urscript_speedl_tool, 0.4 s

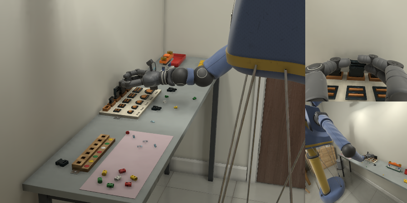R -124 642 1975, -94 17 31, 31 -3 95, 27, tips 0 -26 160, 15 12 154, -15 34 163. Base. Camera 722, 0 35 94, 100 -1 0

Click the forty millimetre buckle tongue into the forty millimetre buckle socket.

speedl(in_tool([-0.007, 0.000, 0.002, 0.00, 0.00, 0.00]), a=5)
rq_move(235)
set_thumb([0.000, -0.038, 0.021])
set_index([0.000, 0.000, 0.000])
set_middle([0.000, 0.058, 0.032])
set_base([0.000, 0.000, 0.000])
